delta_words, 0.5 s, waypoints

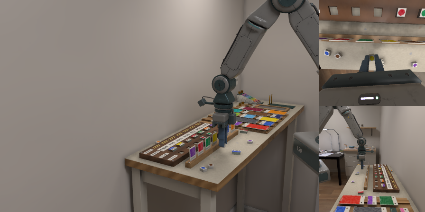R 226 460 1206, 0 100 -1, 47 1 88, 17. Base. Camera 491, -1 25 97, 100 2 0

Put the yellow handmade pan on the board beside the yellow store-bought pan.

R left 72 up 56 away 19 ccw 48 close 5 B500500500
